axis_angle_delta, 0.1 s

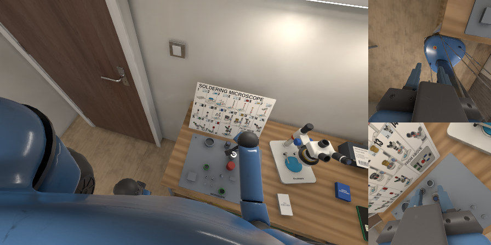R 521 -162 142, 39 -12 -91, -53 -84 -12, 42. L 137 223 148, 5 0 -100, 0 -100 0, 42. Base. Camera 95 20 941, 49 15 -86, 30 -95 0

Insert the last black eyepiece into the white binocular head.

right position: 1.6 3.9 -2.5; rotation: -0.44 0.76 0.48 5.2; gripper: 4.5
left position: 0.0 0.0 0.0; rotation: 0.43 -0.66 -0.62 0.1
base: 0.0 0.0 0.0
